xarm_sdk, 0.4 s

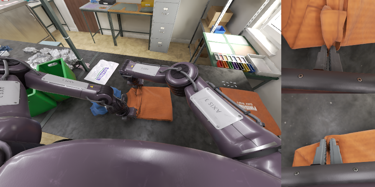R 594 70 41, 37 -17 -91, -6 -99 16, 7. L 336 74 41, 10 -37 -92, -5 -93 37, 4. Base. Head 6 56. Camera 127 10 642, 55 5 -83, 10 -99 0
right.set_servo_cartesian([594.0, 70.4, 41.2, 170.2, -21.8, -0.1])
right.set_gripper_position(53)
left.set_servo_cartesian([336.3, 73.7, 40.5, 158.1, -6.5, -0.3])
left.set_gripper_position(34)
base.move(0.0, 0.0, 0.0)
head.move(5.8, 56.2)

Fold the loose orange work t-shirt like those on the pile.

right.set_servo_cartesian([593.3, 71.3, 39.8, 170.3, -22.1, -0.1])
right.set_gripper_position(49)
left.set_servo_cartesian([336.2, 74.4, 38.8, 157.9, -6.5, -0.2])
left.set_gripper_position(47)
